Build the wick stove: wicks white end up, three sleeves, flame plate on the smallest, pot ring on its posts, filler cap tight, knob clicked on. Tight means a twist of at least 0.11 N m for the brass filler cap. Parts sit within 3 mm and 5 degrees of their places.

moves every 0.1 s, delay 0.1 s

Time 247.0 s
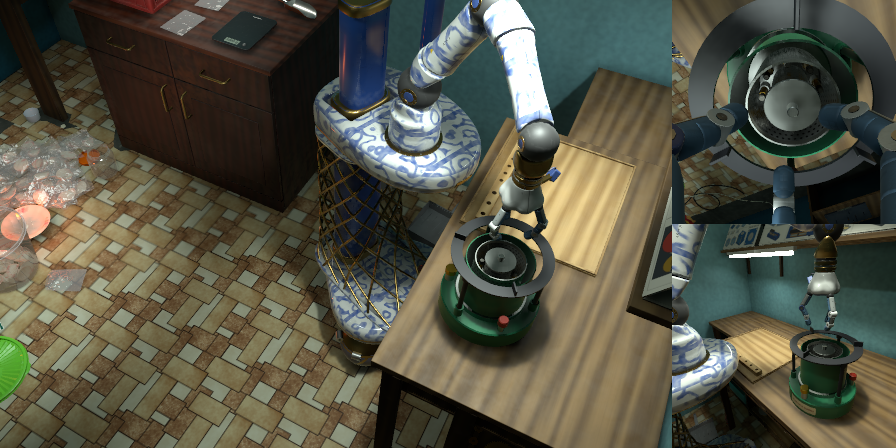C550 R598766468500600500505500400059t500462647i532519646m467519646e584675544

R490502510500496498500t500501500i499499500m501500500
R480505520499491496500t500507500i494497500m506497500
R470507530497483493500t500505500i497498500m503498500
R465508535496475490500t500508498i490494497m510494497
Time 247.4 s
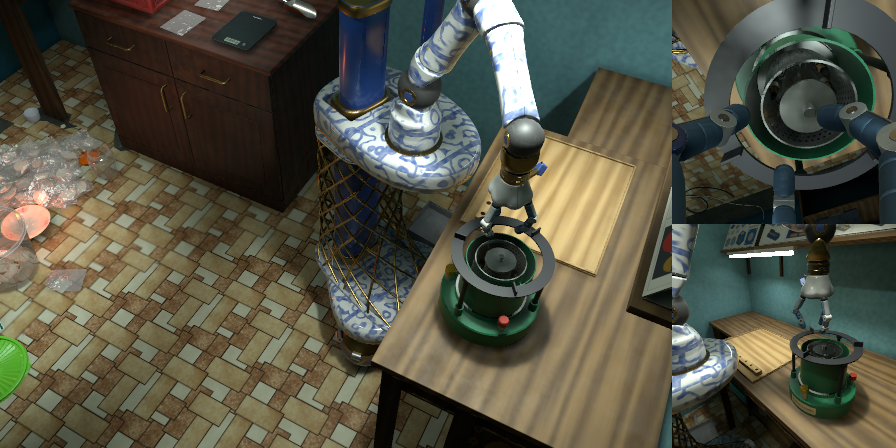C550 R592767474504600499514498401053t500465647i530517647m470518646e579673547

R462509536494471488500t500502500i499499500m501499500
R461512533493471488500t500504500i497498500m503498500
R461519526492471489500t500503501i499499502m501499502
R462528517491471489500t500509497i489493496m512494496
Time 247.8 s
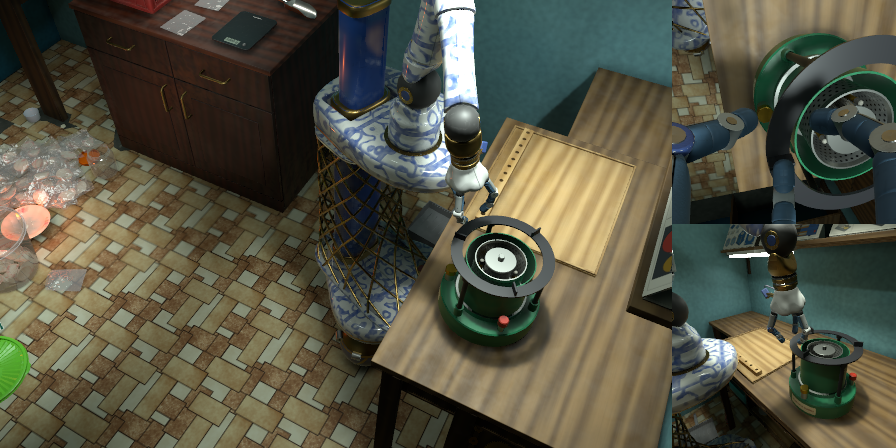C550 R576772488523597495551483416044t500470646i526515646m474515646e561666559

R467536503489471490500t500501500i499500500m501500500
R472542491487472490500t500505499i493496498m507496498
R478545483485472490500t500497502i504503502m496502502
R483546480484473490500
